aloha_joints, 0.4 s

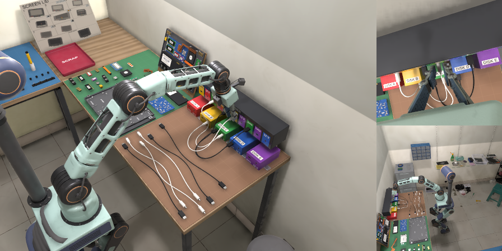R joints 0 41 -4 60 5 59 -6, 739 -24 137, 34 1 -94, 2 -100 0, 22. Torso joints 234. Base. Camera -32 -771 1082, 42 59 -69, 80 -59 -1
[0.006, 0.722, -0.073, 1.047, 0.088, 1.026, -0.100, 0.16, 0.234, 0.000, 0.000, 0.000]

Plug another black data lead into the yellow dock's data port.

[0.046, 0.614, 0.012, 1.161, 0.107, 1.032, -0.321, 0.20, 0.234, 0.000, 0.000, 0.000]
